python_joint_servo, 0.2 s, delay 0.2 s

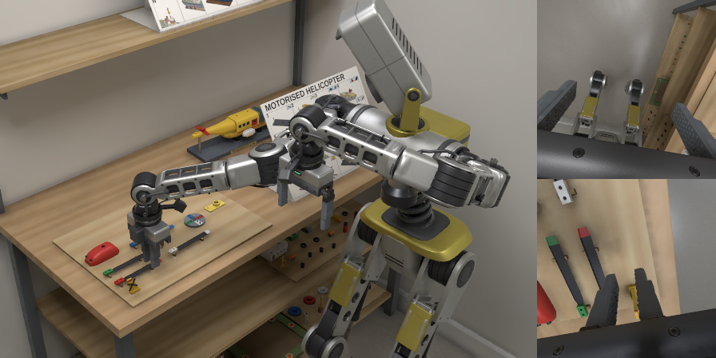R joints 92 -16 105 61 81 78 137, 558 -346 78, 0 -1 -100, 2 100 -1, 20. L joints 119 13 -90 85 117 -98 74, 403 2 322, 0 0 -100, 0 -100 0, 110. Torso joints 384. Base. Camera 1357 817 1200, -61 -59 -54, -70 71 2
right.servo_j([1.604, -0.272, 1.833, 1.066, 1.413, 1.361, 2.386])
right.gripper.move(0.020)
left.servo_j([2.071, 0.227, -1.570, 1.486, 2.050, -1.719, 1.296])
left.gripper.move(0.110)
torso.move(0.384)
base.move(0.000, 0.000, 0.000)

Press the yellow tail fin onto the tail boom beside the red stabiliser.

right.servo_j([1.609, -0.277, 1.837, 1.084, 1.419, 1.357, 2.373])
left.servo_j([2.074, 0.229, -1.568, 1.493, 2.052, -1.718, 1.302])
base.move(0.054, 0.000, 0.000)
